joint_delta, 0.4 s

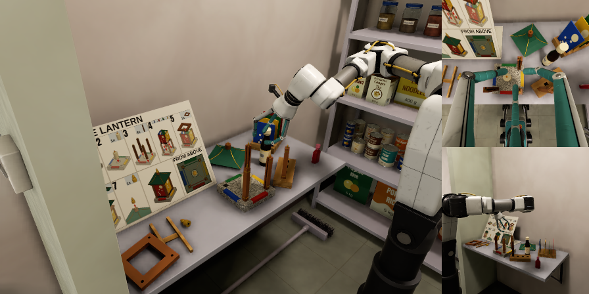R joints 90 35 -100 132 51 -87 -138, 551 -28 262, 53 1 -85, -44 -85 -29, 41, tips 0 -27 199, 23 13 199, -23 14 200. Torso joints 523. Base. Camera -107 768 808, 64 -58 -50, -67 -75 1

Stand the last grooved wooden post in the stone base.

R481624426530306636319499t500500500i500500500m500500500 B500500500
